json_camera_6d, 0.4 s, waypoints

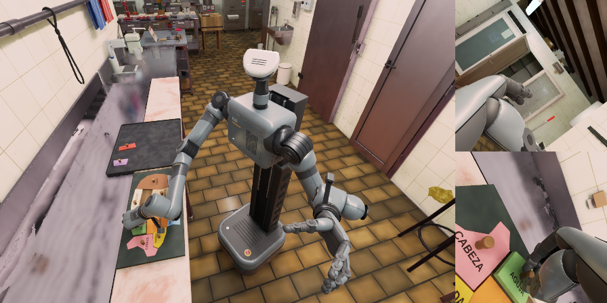R -387 311 904, -19 42 89, -94 19 -29, 6, tips 17 34 123, 24 57 125, 6 57 124, -14 43 56. L 164 203 430, -88 17 -44, -46 -49 74, 96, tips 17 13 122, 29 -106 123, 6 -107 125, -18 -107 121. Base. Camera 874, -1 -75 -66
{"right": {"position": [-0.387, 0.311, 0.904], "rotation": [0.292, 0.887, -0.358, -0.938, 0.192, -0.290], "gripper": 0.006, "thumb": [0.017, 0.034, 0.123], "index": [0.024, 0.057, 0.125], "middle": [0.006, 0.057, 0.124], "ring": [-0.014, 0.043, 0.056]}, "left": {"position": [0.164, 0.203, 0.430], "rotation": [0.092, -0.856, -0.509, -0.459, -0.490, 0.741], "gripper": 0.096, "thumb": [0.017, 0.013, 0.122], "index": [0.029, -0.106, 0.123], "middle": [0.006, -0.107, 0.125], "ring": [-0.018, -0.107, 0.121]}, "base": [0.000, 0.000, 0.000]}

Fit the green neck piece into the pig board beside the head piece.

{"right": {"position": [-0.387, 0.319, 0.909], "rotation": [0.291, 0.888, -0.357, -0.938, 0.192, -0.288], "gripper": 0.000, "thumb": [0.018, 0.045, 0.120], "index": [0.023, 0.050, 0.123], "middle": [0.006, 0.053, 0.122], "ring": [-0.014, 0.043, 0.056]}, "left": {"position": [0.165, 0.203, 0.430], "rotation": [0.093, -0.855, -0.510, -0.460, -0.491, 0.740], "gripper": 0.096, "thumb": [0.017, 0.013, 0.122], "index": [0.029, -0.106, 0.124], "middle": [0.006, -0.107, 0.125], "ring": [-0.018, -0.107, 0.121]}, "base": [0.000, 0.000, 0.000]}
